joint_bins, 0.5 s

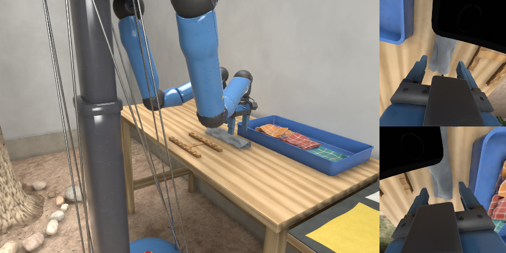R joints -29 18 92 2 -108 -64, 478 15 71, 0 3 -100, 100 7 0, 75. L joints -11 8 105 2 -112 -74, 469 136 71, 1 -3 -100, -100 -7 -1, 73. Torso joints 695. Base. Camera -333 -836 478, 52 79 -32, 84 -54 1

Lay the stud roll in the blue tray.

127 126 123 128 134 128 202 128 126 123 128 135 127 199 128 128 128 128
